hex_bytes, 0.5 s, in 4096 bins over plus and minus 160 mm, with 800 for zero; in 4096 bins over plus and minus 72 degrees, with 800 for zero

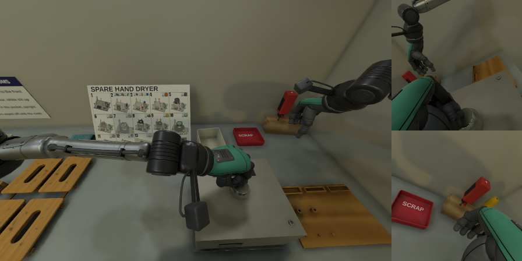R 347 285 346, 0 100 1, 28 -1 96, 58, tips 14 10 125, 21 83 126, 4 84 126, -12 84 122, -27 86 109. L 117 319 163, 37 93 2, -89 36 -29, 0, tips 21 -44 80, 17 -48 124, 6 -43 74, -10 -40 67, -22 -39 60. Base. Camera 481, 0 66 75, 100 -1 0

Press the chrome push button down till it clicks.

80080080080080080064D800800800800800800800800800800800800800800800835771660800800800FFF8008008007F07FF805800800800800800800800800800800800800
